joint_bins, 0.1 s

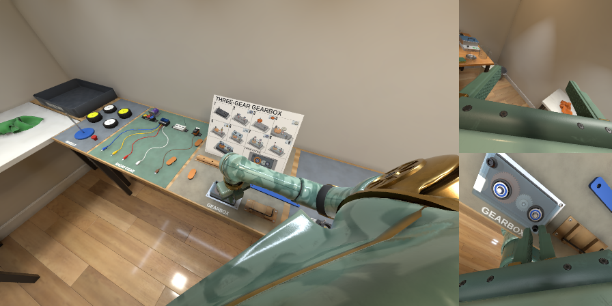R joints 15 30 -36 116 82 -133 -81, 331 -195 60, -1 1 -100, -9 -100 -1, 12. L joints 66 24 43 139 109 121 -59, 222 635 610, 32 95 -7, 91 -28 29, 110. Torso joints 428. Base. Head -31 48. Camera 105 -41 640, 57 -34 -75, -52 -85 0

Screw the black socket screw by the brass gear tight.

130 131 124 129 128 131 97 28 128 128 128 128 128 128 128 255 128 128 128 128 128 128
